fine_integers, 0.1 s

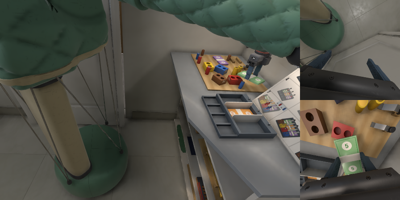R 637 -681 877, -2 -7 -100, 94 -35 0, 59. L 14 352 656, 0 0 -100, 0 100 0, 110. Base. Camera -295 -707 1306, 61 44 -65, 63 -77 7
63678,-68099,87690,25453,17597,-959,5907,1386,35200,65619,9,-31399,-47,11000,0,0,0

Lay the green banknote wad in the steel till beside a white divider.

62366,-67784,87786,26883,15468,-1156,4910,1382,35205,65617,9,-31397,-47,11000,1,-1,-2
